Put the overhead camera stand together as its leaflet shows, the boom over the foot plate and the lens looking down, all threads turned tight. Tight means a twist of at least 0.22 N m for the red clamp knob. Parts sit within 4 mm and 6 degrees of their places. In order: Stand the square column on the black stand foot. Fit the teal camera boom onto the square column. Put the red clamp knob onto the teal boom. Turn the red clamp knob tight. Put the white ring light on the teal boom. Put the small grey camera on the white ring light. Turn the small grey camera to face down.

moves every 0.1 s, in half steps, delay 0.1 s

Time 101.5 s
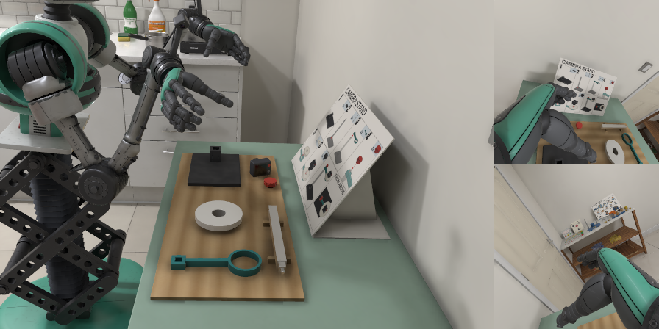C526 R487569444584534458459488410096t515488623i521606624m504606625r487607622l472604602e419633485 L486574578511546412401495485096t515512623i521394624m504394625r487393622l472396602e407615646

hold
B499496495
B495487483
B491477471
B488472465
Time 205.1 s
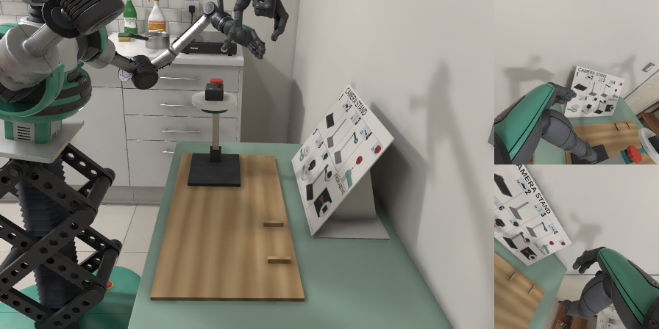C526 R507544499502588453600500504059t514510624i524583625m506583625r490540566l478539560e431526456 L497574608502545411400495496096t515512623i521394624m504394625r487393622l472396602e408607642

hold
hold
hold
hold
hold
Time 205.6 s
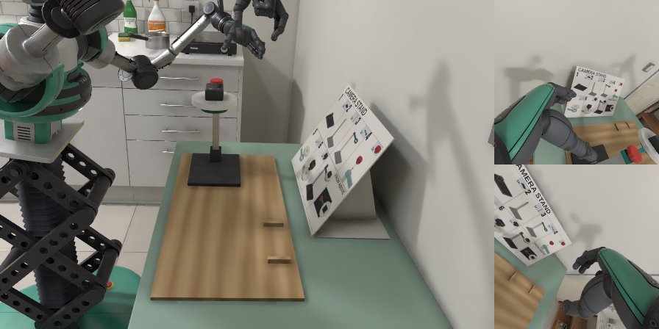C526 R507544499502588453600500504059t514510624i524583625m506583625r490540566l478539560e431526456 L497574608502545411400495496096t515512623i521394624m504394625r487393622l472396602e408607642

done
